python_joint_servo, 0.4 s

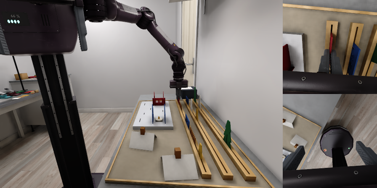R joints 144 -10 -134 96 -29 48 -158, 438 69 378, 0 0 -100, 0 -100 0, 110. L joints 84 110 -142 70 -35 19 25, 59 702 59, 0 0 -100, 56 83 0, 2. Torso joints 842. Base. Camera 739 104 349, -87 41 -27, 45 89 -7
right.servo_j([2.517, -0.178, -2.331, 1.677, -0.502, 0.832, -2.757])
right.gripper.move(0.110)
left.servo_j([1.471, 1.920, -2.473, 1.216, -0.605, 0.324, 0.432])
left.gripper.move(0.002)
torso.move(0.842)
base.move(0.000, 0.000, 0.000)

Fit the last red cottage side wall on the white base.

right.servo_j([2.523, -0.174, -2.329, 1.679, -0.503, 0.837, -2.757])
left.servo_j([1.332, 2.020, -2.218, 1.318, -0.732, 0.293, 0.363])
left.gripper.move(0.000)
torso.move(0.839)
